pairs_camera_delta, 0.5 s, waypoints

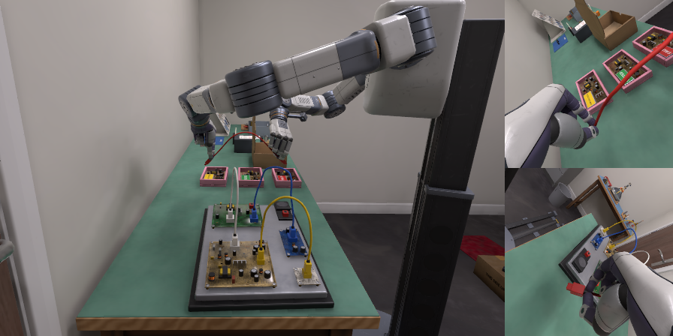R 88 -26 1097, -26 96 13, 27 20 -94, 0, tips 18 37 106, 19 52 108, 6 45 64, -10 43 57, -22 42 52. L -137 -43 1073, 5 94 34, 0 35 -94, 0, tips 15 -40 125, 16 -55 126, 6 -45 64, -10 -43 57, -22 -42 52. Base. Camera 442, 3 -95 -30

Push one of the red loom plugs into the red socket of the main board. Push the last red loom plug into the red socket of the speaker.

R: position x=-7 y=+23 z=-74 rotation rx=-9.3 ry=-18.0 rz=+29.6 thumb thumb_x=+1 thumb_y=+5 thumb_z=-2 index index_x=+1 index_y=-4 index_z=-2 middle middle_x=+0 middle_y=+0 middle_z=-1 ring ring_x=+0 ring_y=+0 ring_z=-1 little little_x=+0 little_y=+0 little_z=+0 | L: position x=+87 y=+33 z=-90 rotation rx=-0.8 ry=+8.9 rz=-34.7 thumb thumb_x=+1 thumb_y=-9 thumb_z=-3 index index_x=+2 index_y=+11 index_z=-4 middle middle_x=+0 middle_y=+1 middle_z=+2 ring ring_x=+0 ring_y=+1 ring_z=+2 little little_x=+1 little_y=+1 little_z=+2
